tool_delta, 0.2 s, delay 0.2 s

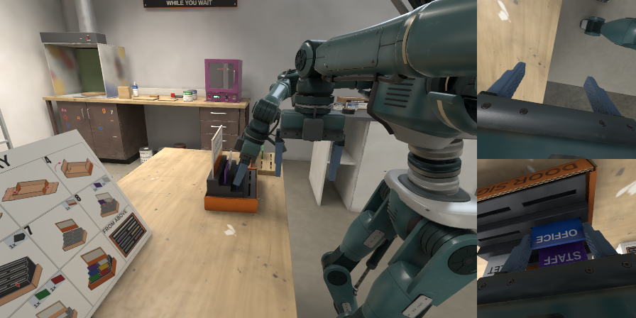R 6 307 671, -34 94 2, -7 0 -100, 79. L 138 193 441, 1 100 0, 99 -1 -15, 94. Base. Camera 399, 1 36 93, 100 -2 0

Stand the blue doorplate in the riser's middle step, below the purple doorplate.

R503500508500501500514 L500499500500500500500 B500500500
